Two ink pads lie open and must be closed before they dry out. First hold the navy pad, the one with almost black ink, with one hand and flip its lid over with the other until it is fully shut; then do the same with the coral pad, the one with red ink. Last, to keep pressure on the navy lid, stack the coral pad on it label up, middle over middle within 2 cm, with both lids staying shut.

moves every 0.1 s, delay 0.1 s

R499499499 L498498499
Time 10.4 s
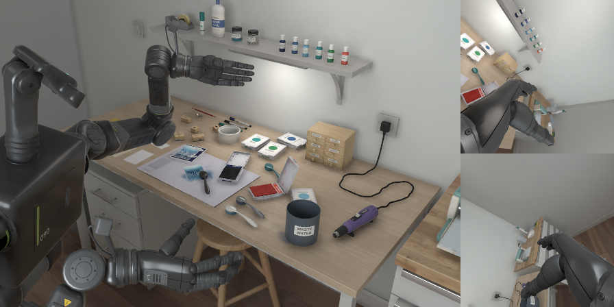C528 R491630413567499574573517434096t515488623i521606624m504606625r487607622l472604602e404675345 L507593548586493450451464421096t515512623i521394624m504394625r487393622l472396602e440655587

Lm500502500
Li498500500m500519499r500511501l500502501
R498499500 L499499500i496500500m500544485r500542494l502524507
Li495500500m502554462r502563467l506554496
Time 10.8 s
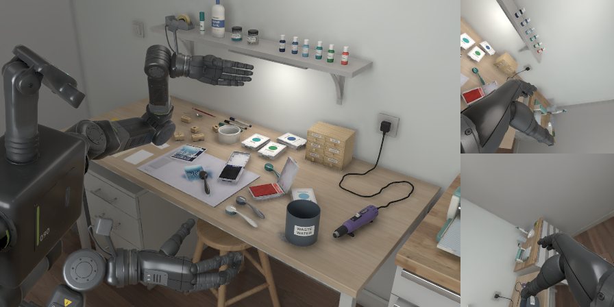C528 R491630413567499574573517434096t515488623i521606624m504606625r487607622l472604602e404675345 L506592548586494450451464421096t515512623i520394624m504408625r487402622l472398604e440655587

Lm502539457r503549448l507560468
Li498500500m502516471r502521458l505536455
Ll501510466
Lm500501494l500499485
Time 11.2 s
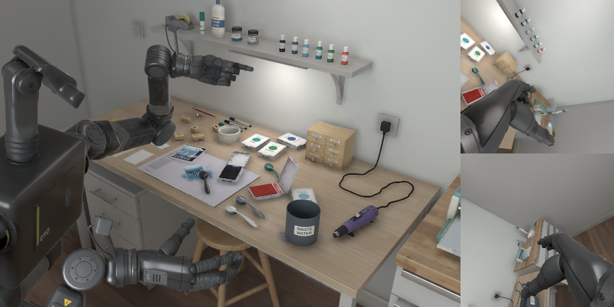C528 R491630413567499574573517434096t515488623i521606624m504606625r487607622l472604602e404675345 L507593549586494450451464421071t515512623i516395624m506456580r490461572l479463569e440655587

Li500501500m500500495r500499495
R503501502496498499500t500505501i500495501m500495500r500495500l500497502 L498502502502501500500i500501500r500499496l500499497
R509504506488495498500 L499509508506503501500t500488503i500511503m500500498r500500497
R513506509483493498500m500496500r500496500l500497502 L500516516510505503500t500497501i500503501r500500499
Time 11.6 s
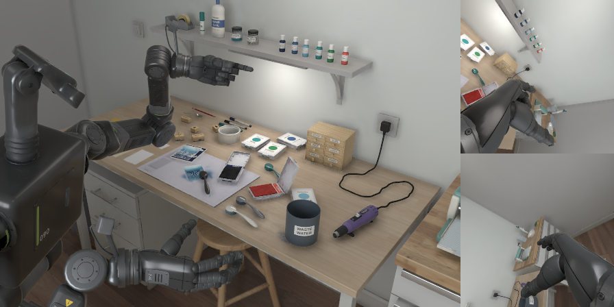C528 R492631414565502576575514435096t515491624i521602625m504603625r488603622l472603603e404675345 L506593549586495448450465421070t515512623i515396624m506457574r490460566l478461560e440656587

R514506509482492498500m500498500 L500521523513506504500t500496501i500505501l501500500
R514507510482492497500 L500524528514506504500t500502499i500497499
R513507509482492497500 L500524529515506504500t500501500m500500501
R513507510482491496500 L500524530515507504500
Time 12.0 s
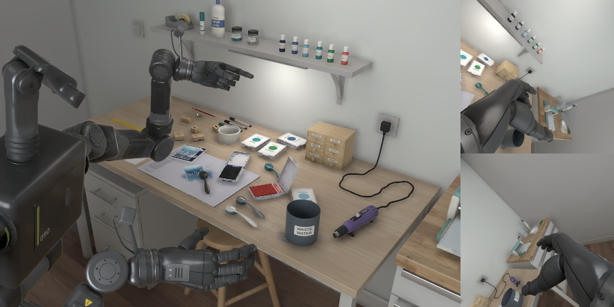C528 R498635418557521580582495443093t515493624i521601625m504601625r488601622l472601604e407670343 L507604559581510442445477420063t515507624i515401625m506457574r490460566l479461560e438667583

R513506509483491496500 L501523530515507504500
R513507509483492496500e511484498 L501523530515506504500
R513507510483492495500 L502523530515506504500
R513507510483491495500 L502523530515507504500
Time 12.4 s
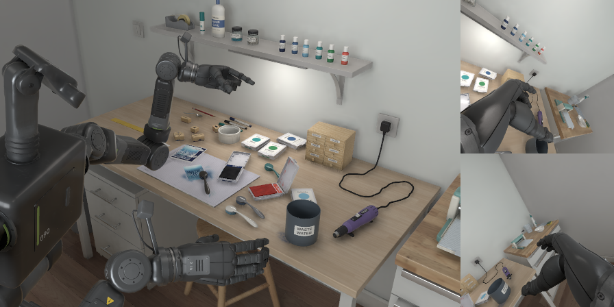C528 R504639423548538579588477457093t515493624i521601625m504601625r488601622l472601604e412664342 L507615572573527438438491422065t515508624i515399625m506457575r490460566l479461560e434675581

R513506510484491495500 L501523530515507504500
R513506509484491494500 L501523530516507504500
R513507510484490493500 L501523529516507504500
R512507510484490493500 L501522527515506504500
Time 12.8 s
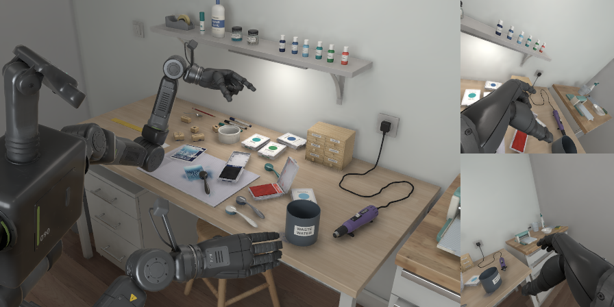C528 R510643427541553574590462477093t515493624i521601625m504601625r488601622l472601604e417658343 L508626585565545438430503429065t515508624i515399625m506457575r490460566l479461560e430677582

R512507510484491493500 L501521526515506504500
R512506510484491493500 L501522526515507504500
R512506510485490492500 L501521525515507504500
R512506509485490492500 L501521523515506504500
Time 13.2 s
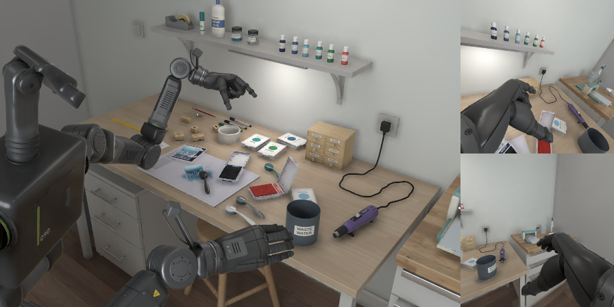C528 R515646431537566566587451500093t515493624i521601625m504601625r488601622l472601604e423652345 L509637597555561443422513438065t515508624i515399625m506457575r490460566l479461560e427676584

R511507510485490492500 L500521521515506504500
R511507510485490491500e513481507 L500522519515507504500
R511507510486490491500 L500521518515507504500
R511506509486490491500 L499521517515507504500
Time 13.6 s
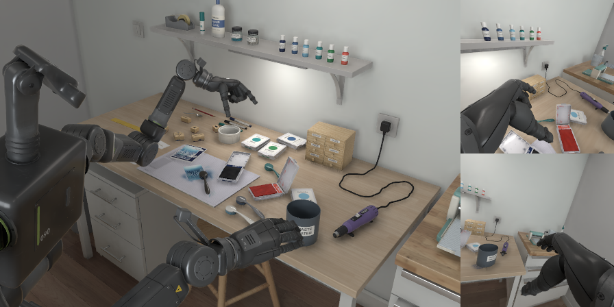C528 R521651436537575555577443527093t515493624i521601625m504601625r488601622l472601604e430643348 L510648607545577455415521452065t515508624i515399625m506457575r490460566l479461560e424673586

R510507509486489490500 L498521515515506504500
R510507509486489490500 L498521513515506504500
R510507509487489490500 L499520511515507503500
R510506509487489489500 L498519509515507504500
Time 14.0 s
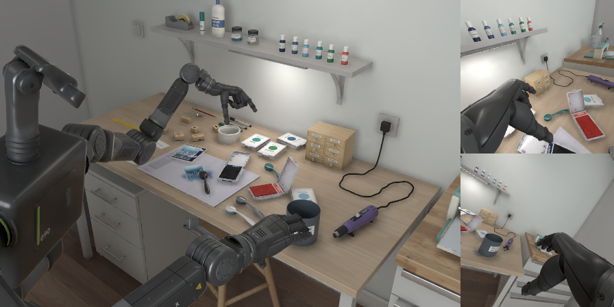C528 R526654439539580546565441547093t515493624i521601625m504601625r488601622l472601604e434639352 L509657613538586467410525464065t515508624i515399625m506457575r490460566l479461560e422673587

R510507509487489489500 L498520508515507504500
R510507509488489489500 L497519506515507504500
R510507508488488488500 L497520504515507504500
R509507508489488488500 L496520502515506504500
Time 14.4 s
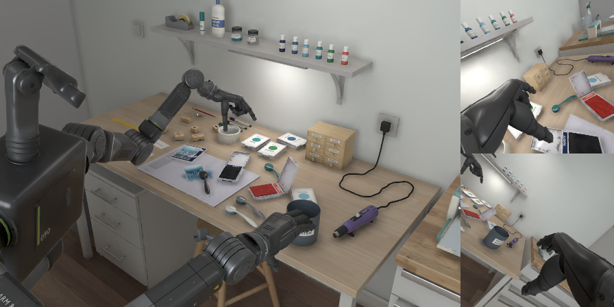C528 R531658444545581538544443569093t515493624i521601625m504601625r488601622l472601604e440643360 L508667618529595485405526481065t515508624i515399625m506457575r490460566l479461560e420673587

R509507508489488488500 L496520501515507504500
R509507508489488487500 L496519500515507504500
R509507508489488487500 L496519498515507504500
R509507508490489487500 L496519496515507504500
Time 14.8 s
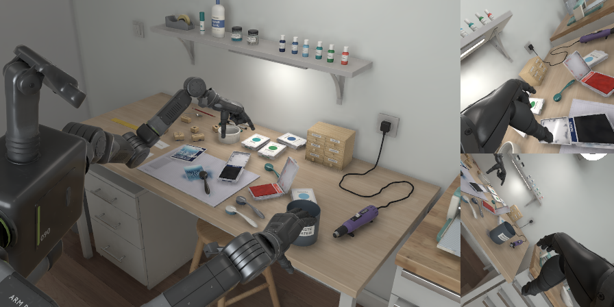C528 R535661447552579534524448582093t515493624i521601625m504601625r488601622l472601604e443647365 L507675619523597501403523494065t515508624i515399625m506457575r490460566l479461560e417676587

R509506508490488487500 L496520494515507504500
R508507507490488487500 L496520493514507503500
R508506506491488487500 L495521491514507504500
R508507506491488486500 L495520490515507504500
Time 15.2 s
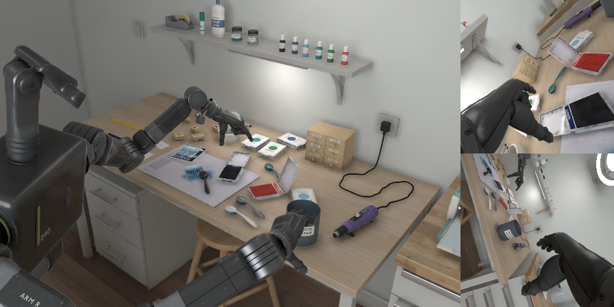C528 R540664450560573533501459591093t515493624i521601625m504601625r488601622l472601604e447651373 L505684617519596520402518508065t515508624i515399625m506457575r490460566l479461560e412679585

R507507506492488486500 L496519488515507504500
R507507506492488486500 L496519487515507504500
R507506505493488486500 L496518487514507504500
R507506506493487486500 L497517487513506504500
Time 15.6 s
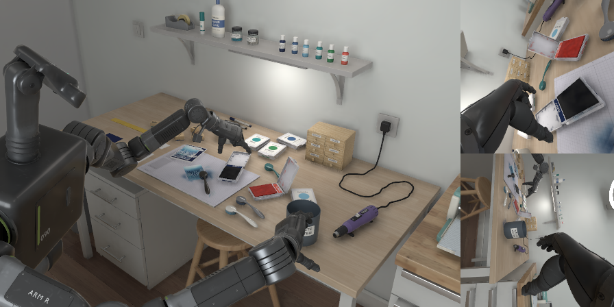C528 R544667453567565536477472593093t515493624i521601625m504601625r488601622l472601604e450653381 L504693613516591539403508521065t515508624i515399625m506457575r490460566l479461560e407683583

R507506505493487486500 L497514489512505503500
R506505504494488486500 L498512491509504502500
R504504503495490488500 L497512492505503501500
R504504503496492491500 L498508494
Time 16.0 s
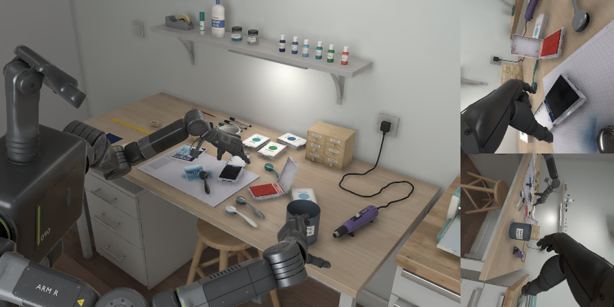C528 R547670455572554543456487589093t515493624i521601625m504601625r488601622l472601604e453653389 L503699610516585551404500529065t515508624i515399625m506457575r490460566l479461560e403685582

R503505502497495494500 L498502498501500500500
R502504501499498496500 L499499500
hold
hold
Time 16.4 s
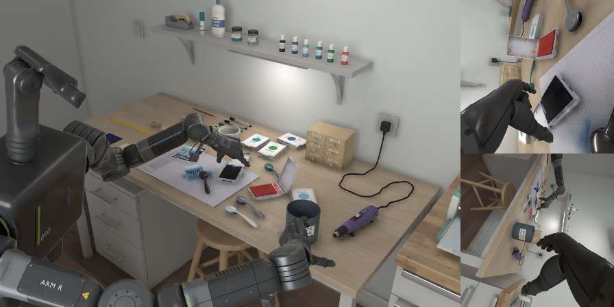C528 R548672457573550546450494586093t515493624i521601625m504601625r488601622l472601604e454652394 L503701609516584552404500529065t515508624i515399625m506457575r490460566l479461560e401686581

R499498499500500500500
hold
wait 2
R498498499 L499498499
R497497499 L498497499
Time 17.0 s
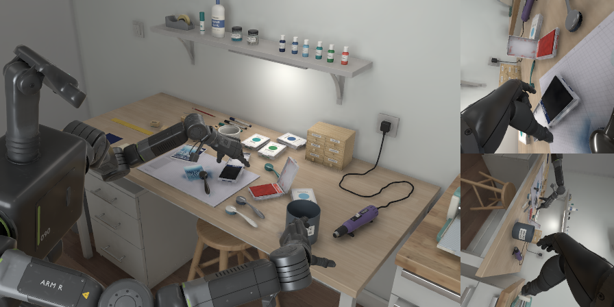C528 R549672456573550546450494586093t515493624i521601625m504601625r488601622l472601604e454652394 L503701609516584552404500529065t515508624i515399625m506457575r490460566l479461560e401686581

hold
hold
hold
L500506499
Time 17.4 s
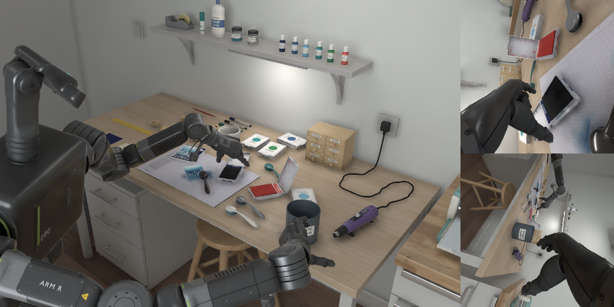C528 R548671456573550546450494586093t515493624i521601625m504601625r488601622l472601604e454653393 L502701609516584552404500529065t515508624i515399625m506457575r490460566l479461560e401686581

L501513499
L501515499
L500512499
L499507500
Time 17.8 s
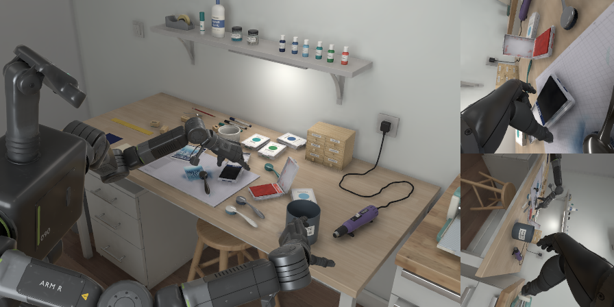C528 R548671456573550546450494586093t515493624i521601625m504601625r488601622l472601604e454653393 L503706609516584552404500529065t515508624i515399625m506457575r490460566l479461560e401688579

L499504500
hold
L499502499
hold
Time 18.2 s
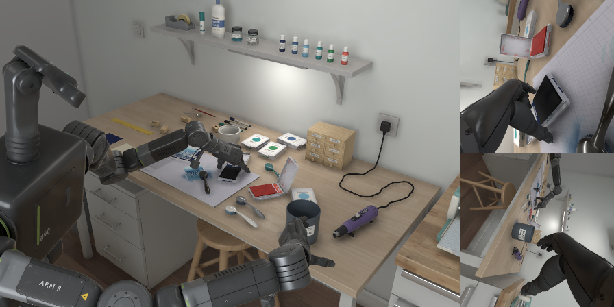C528 R548671456573550546450494586093t515493624i521601625m504601625r488601622l472601604e454653393 L503707609516584552404500529065t514508624i515399625m506457575r490460566l479461560e401688579

hold
L498498500t501494500i500508501
L498495500t501489500i500513500
L499495500t501488500i501513500
Lt501489500i501511500
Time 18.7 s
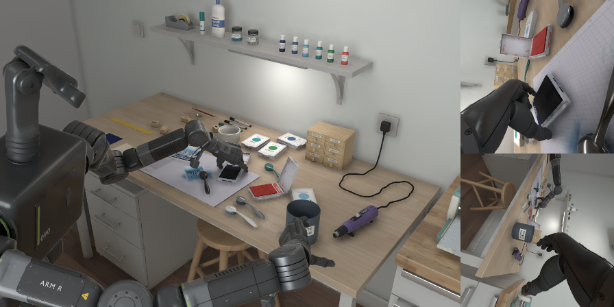C528 R548671457573550546450494586093t515493624i521601625m504601625r488601622l472601604e454653393 L503707609516584552404500529052t515500624i515410625m506457575r490460566l479461560e400688579

Lt500496501i500504501
Lt500486501i501514501m500500497r500499498l500500498
Lt501476499i502524498r500500497
Lt501472498i502528497m500500497r500500497l501500497
L499496499m500500497r500500497
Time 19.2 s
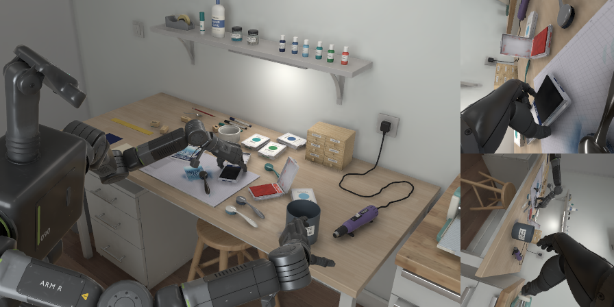C528 R548671456573550546450494586093t515493624i521601625m504601625r488601622l472601604e454653393 L503706609516584552404500529048t516497625i515413626m506457572r490460564l479461558e401688579

L499487498m500500497r500500497l501499498
L500476494i502526497m500500497r500500497l500500498
L502466482m500500497r500500497l500500498
L502464472
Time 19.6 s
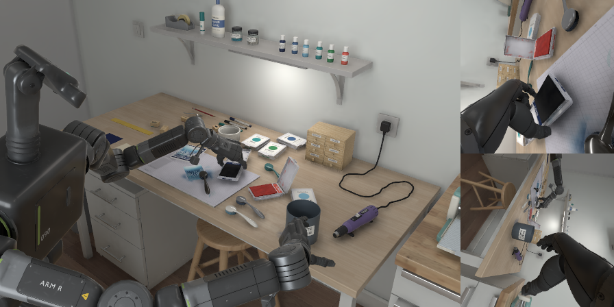C528 R548671456573550546450494586093t515493624i521601625m504601625r488601622l472601604e454653393 L503702608516584552404500529048t516497625i515413626m506457569r490460561l479460555e401686580

L501475479m500500497r500499497l500499498
L500489491
Lm500500497l500499498
hold
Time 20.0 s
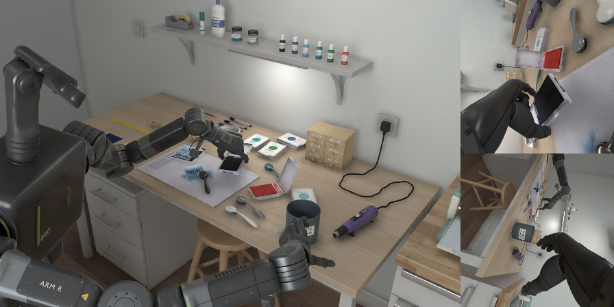C528 R548671456573550546450493586093t515493624i521601625m504601625r488601622l472601604e454653393 L504692600516584552404500529048t515497625i515413626m506457565r490459557l479460553e404684582

L499498497500501500500m500499498r500499499l500499499
L501496486500502500500
L503493474500504500500
L504490461500506500500m500499500r499498499
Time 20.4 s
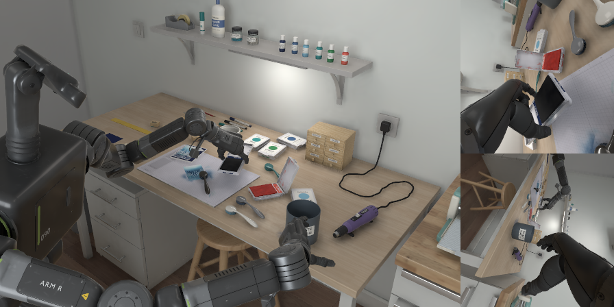C528 R548671456573550546450494586093t515493624i521601625m504601625r488601622l472601604e454653393 L504692598516584552405500530048t515497625i515413626m506456563r490458556l478459551e405684582

L505488452500507500500
L507486447500508500500
L509486448500508500500
L512486449499508500500
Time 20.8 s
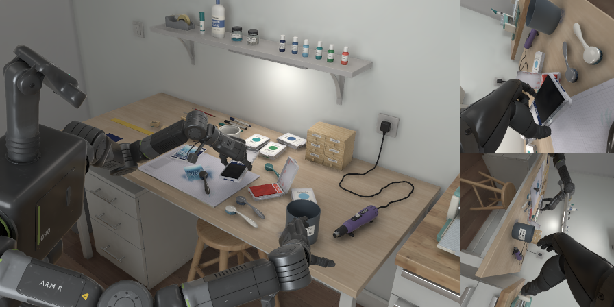C528 R548671456573550546450494586093t515493624i521601625m504601625r488601622l472601604e454653393 L507688579521584550408500539049t515497625i515413626m506455563r490457556l478458551e410682583

L516485450499508500500
L519484452500508500500
L522483453500509499500
L525482455499509499500e543489490
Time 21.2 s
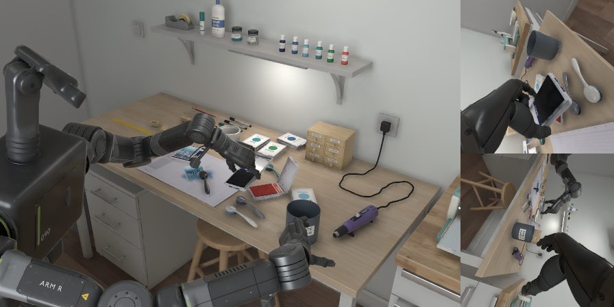C528 R548671456573550546450494586093t515493624i521601625m504601625r488601622l472601604e454653393 L514683558527584548413499550049t515497625i515413626m506455563r490457556l478458551e423676585

L527482456499508500500e546496481
L529484456499508500500
L530487457500508499500
L531490458500509499500
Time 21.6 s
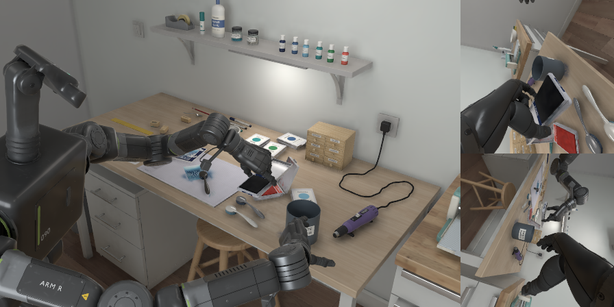C528 R548671456573550546450494586093t515493624i521601625m504601625r488601622l472601604e454653393 L527676538532584543420499561049t515497625i515413626m506455563r490457556l478458551e446673575

L533492459499509499500
L535494461499508499500
L537497462500508499500
L538499462500509500500
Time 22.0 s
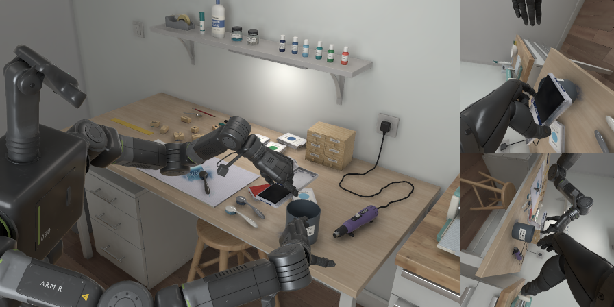C528 R548671456573550546450494586093t515493624i521601625m504601625r488601622l472601604e454653393 L542673521538584539428500570049t515497625i515413626m506455563r490457556l478458551e460672560

L537500463499509500500
L537500463499508499500
L538500463500508499500
L538500463500508499500
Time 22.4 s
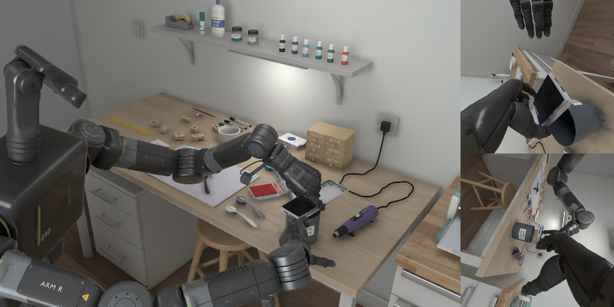C528 R548671456573550546450494586093t515493624i521601625m504601625r488601622l472601604e454653393 L556674507541584535436499577049t515497625i515413626m506455563r490457556l478458551e468670549

L538501463499508499500
L534501467499508499500
L529500471500507499500
L521500479500505499500
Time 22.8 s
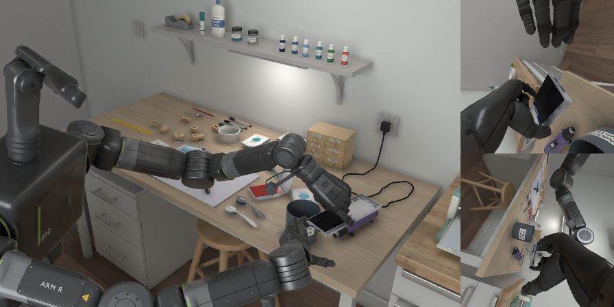C528 R548671456573550546450494586093t515493624i521601625m504601625r488601622l472601604e454653393 L572675491545584530445499584049t515497625i515413626m506455563r490457556l478458551e477663533

L515500485499503499500
L507500492
L501499497
hold
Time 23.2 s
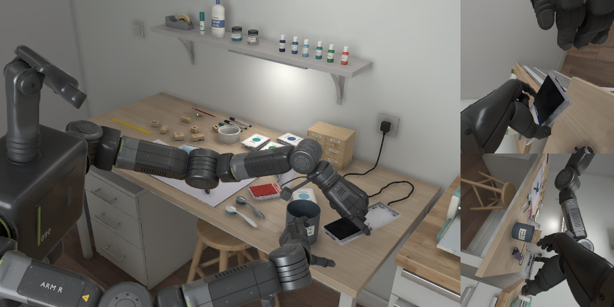C528 R548671456573550546450494586093t515493624i521601625m504601625r488601622l472601604e454653393 L580675484547584527450500586049t515497625i515413626m506455563r490457556l478458551e480657524

hold
hold
hold
Le502494504
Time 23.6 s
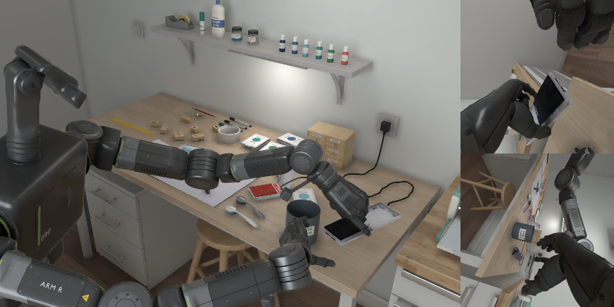C528 R548671456573550546450494586093t515493624i521601625m504601625r488601622l472601604e454653393 L580675484547584527450500586049t515497625i515413626m506455563r490457556l478458551e480657524

Le503488510
Le503484513
Le503483512
Le502483511
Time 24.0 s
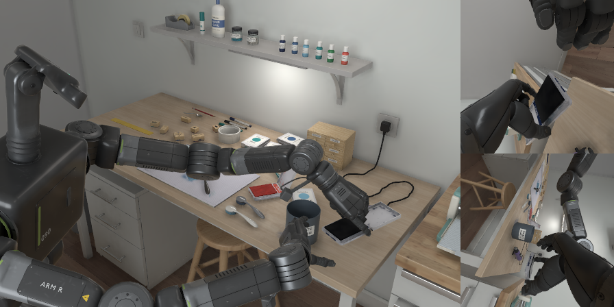C528 R548671456573550546450494586093t515493624i521601625m504601625r488601622l472601604e454653393 L580675484547584527450500586049t515497625i515413626m506455563r490457556l478458551e481652530

Le502482508
Le502481507
Le502481506
Le502482505
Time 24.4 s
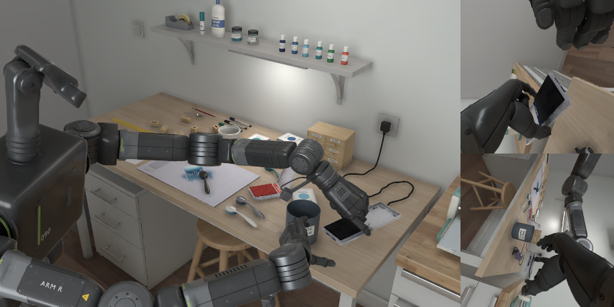C528 R548671456573550546450494586093t515493624i521601625m504601625r488601622l472601604e454652393 L580675484547584527450500586049t515497625i515413626m506455563r490457556l478458551e482644534

Le502481503
Le501482502
Le501482500
Le501482499
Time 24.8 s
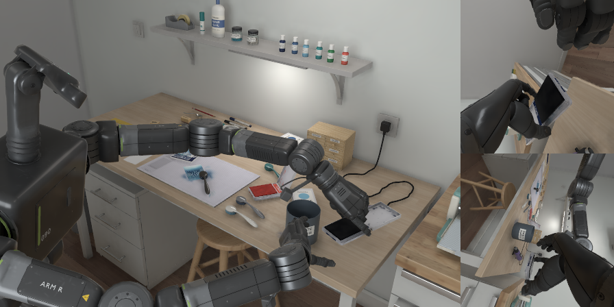C528 R548671456573550546450494586093t515493624i521601625m504601625r488601622l472601604e454653393 L580675484547584527450500586049t515497625i515413626m506455563r490457556l478458551e482638536

Le501481498
Le502482496
Le501485495
hold
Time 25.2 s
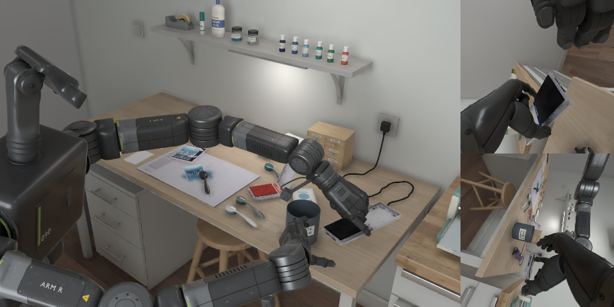C528 R548671456573550546450494586093t515493624i521601625m504601625r488601622l472601604e454653393 L580675484547584527450500586049t515497625i515413626m506455563r490457556l478458551e482628536

hold
hold
hold
hold
R498500499 L498500499
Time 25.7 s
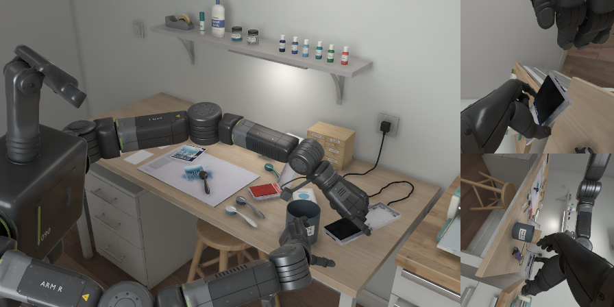C528 R548671456573550546450493586093t515493624i521601625m504601625r488601622l472601604e454652393 L580675484547584527450500586049t515497625i515413626m506455563r490457556l478458551e482628536

R498508499e503514504 L499508499e504521500
R499518499500500501500e504532504 L499518499501500501500e507540502
R500528500e506545504 L500529500e509550504
R501529500500500501500e506547503 L501530499e508550505
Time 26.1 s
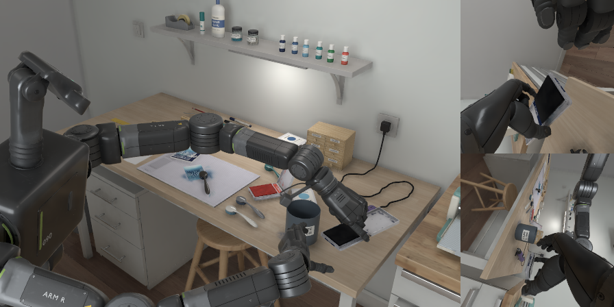C528 R548677456573551546450493586093t515493624i521601625m504601625r488601622l472601604e454659394 L579682484546585528450499586049t515497625i515413626m506455563r490457556l478458551e483636537

R499526499e505545501 L499526500500500500500e508547506
R498521499e506541499 L498521500e508541505
R498517499e507537498 L498517499e508537504
R498519500e507538498 L498519499e508539503
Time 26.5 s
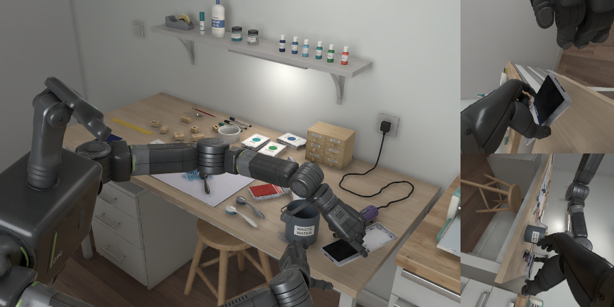C528 R549689456572551546450493586093t515493624i521601625m504601625r488601622l472601604e456678393 L580693484546585528450499586049t515497625i515413626m506455563r490457556l478458551e486655540

R499519500e508538498 L499519499e509539502
R499519499e508538498 L499518499t502472498e509540502
R498516499e509538499 L498515499e509540501
R497514500e509537499 L498513499e509541500
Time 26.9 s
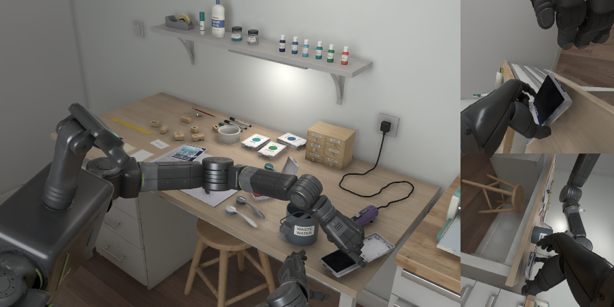C528 R549698456572551546450493586093t515493624i521601625m504601625r488601622l472601604e459695392 L580702484546585527450499586049t516497625i515413626m506455563r490457556l478458551e489672543

R497508501500500499500e511533499 L498506500500500499500e510538499
R498501500500500498500e509523500 L497499500500500498500e508530497
R498494500e505508502 L498493500e504515496
R497493500
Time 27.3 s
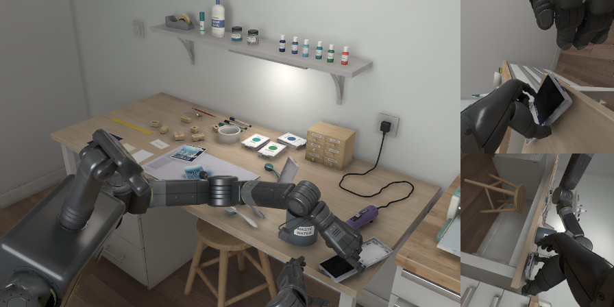C528 R549701456573550546450494586093t515493624i521601625m504601625r488601622l472601604e463709391 L580705484547584527450500586049t516497625i515413626m506455563r490457556l478458551e493687543

hold
R499503499
hold
L499500499e501497500
